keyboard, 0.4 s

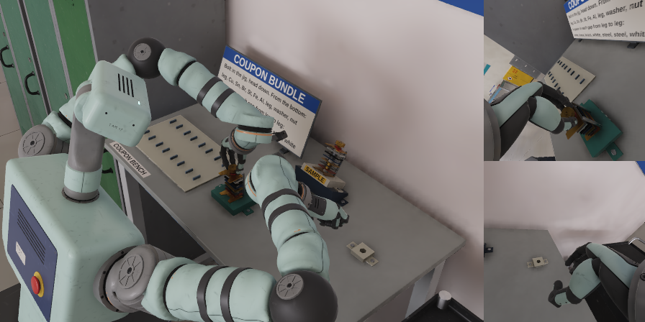R 161 781 807, 8 93 37, 98 0 -21, 21, tips 14 16 91, 14 63 92, 5 37 62. L -21 837 1060, -1 100 0, 59 0 -81, 16, tips 14 -24 104, 21 -52 106, 6 -55 106. Base. Camera 937, 0 61 79, 100 0 0

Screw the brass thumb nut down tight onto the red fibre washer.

L> z3 thumb 5 16 4 index 1 -8 2 middle 0 -7 2
